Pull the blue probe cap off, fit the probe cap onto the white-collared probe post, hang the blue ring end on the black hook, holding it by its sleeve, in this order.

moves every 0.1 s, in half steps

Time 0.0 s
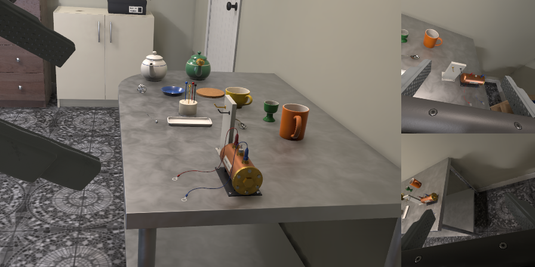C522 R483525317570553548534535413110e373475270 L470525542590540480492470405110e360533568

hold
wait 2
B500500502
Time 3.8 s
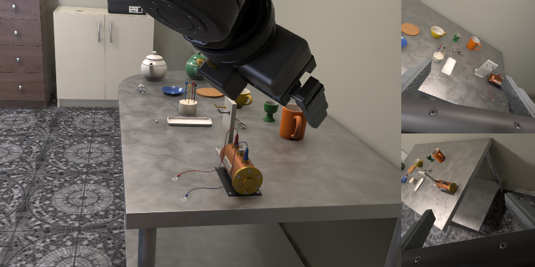C522 R525535367540556573574527438110e445482279 L421525567591540512526470408110e309533554

R560548554491478493500e608540528
R562552564489476494500e613542535
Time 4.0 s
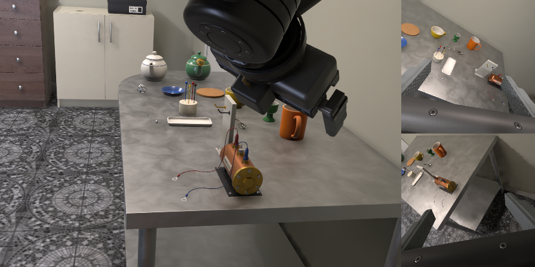C522 R531540373535558574580523444110e456486281 L421525567591540512526470408110e309533554

R559556573489474494500e615544547
R555560584489472494500
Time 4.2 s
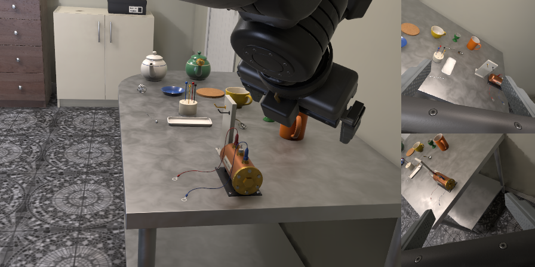C522 R537546381529560575585520452110e468490286 L421525566591540512526470408110e309533554

R550560594491470493500
R543560603490470491500
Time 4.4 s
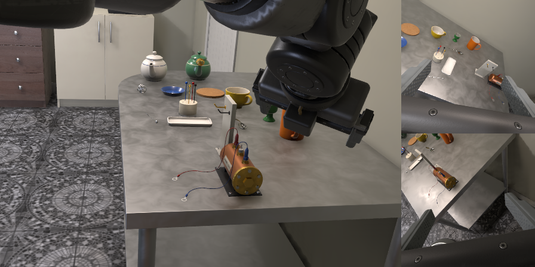C522 R542553391522562576591516461110e480496293 L421525567591540512526470408110e309533554

R535562609490470491500e600544585
R526560614490470491500e593542594
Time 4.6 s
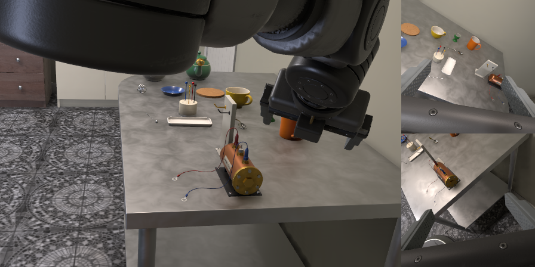C522 R546559402515564576595512471110e490501301 L421525566591540512526470408110e309533554

R516556616491470493500
R505556616491470493500
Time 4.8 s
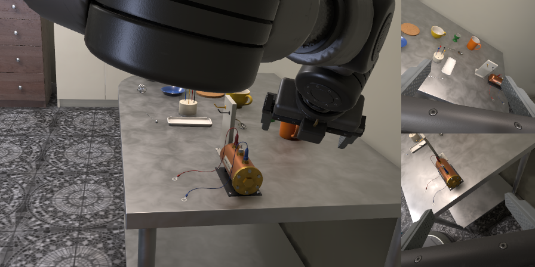C522 R547565414508566575598509481110e500505312 L421525567591540512526470408110e309533553

R499552617493470492500
R491546613495472493500
